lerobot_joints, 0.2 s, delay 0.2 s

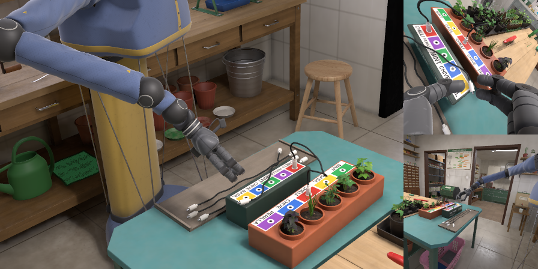R joints 70 83 -94 109 -23 -16 151, 771 -569 945, 69 13 -71, 52 -77 36, 21, tips 0 -23 159, 15 21 160, -15 21 160. Torso joints 795. Base. Camera 1501 -1843 1878, -49 73 -47, 85 52 -7
{"j1.pos": 70.2, "j2.pos": 83.3, "j3.pos": -93.8, "j4.pos": 109.3, "j5.pos": -22.9, "j6.pos": -16.4, "j7.pos": 151.1, "grip.pos": 14, "thumb_x.pos": 0.0, "thumb_y.pos": -22.6, "thumb_z.pos": 158.8, "index_x.pos": 15.2, "index_y.pos": 21.0, "index_z.pos": 160.0, "middle_x.pos": -15.2, "middle_y.pos": 21.0, "middle_z.pos": 160.2, "t1.pos": 795.1, "forward.pos": 0.0, "left.pos": 0.0, "turn_left.pos": 0.0}

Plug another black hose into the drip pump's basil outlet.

{"j1.pos": 82.2, "j2.pos": 73.3, "j3.pos": -94.7, "j4.pos": 99.3, "j5.pos": -56.1, "j6.pos": -10.4, "j7.pos": 143.3, "grip.pos": 14, "thumb_x.pos": 0.0, "thumb_y.pos": -22.5, "thumb_z.pos": 158.8, "index_x.pos": 15.2, "index_y.pos": 21.1, "index_z.pos": 159.9, "middle_x.pos": -15.2, "middle_y.pos": 21.0, "middle_z.pos": 160.3, "t1.pos": 794.8, "forward.pos": 0.1, "left.pos": -0.1, "turn_left.pos": 0.0}
